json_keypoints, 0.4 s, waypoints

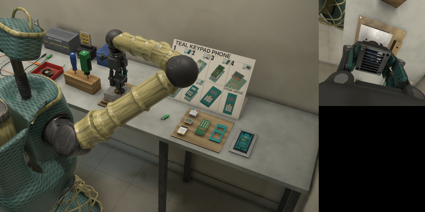R 493 -82 138, 0 0 -100, 98 18 0, 59. Base. Camera -521 -1081 1192, 61 45 -65, 60 -80 1
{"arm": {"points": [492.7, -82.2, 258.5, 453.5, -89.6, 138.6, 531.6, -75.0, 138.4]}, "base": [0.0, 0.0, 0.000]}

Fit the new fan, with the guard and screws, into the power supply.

{"arm": {"points": [492.0, -81.9, 248.3, 457.1, -88.5, 128.3, 526.5, -75.6, 128.2]}}
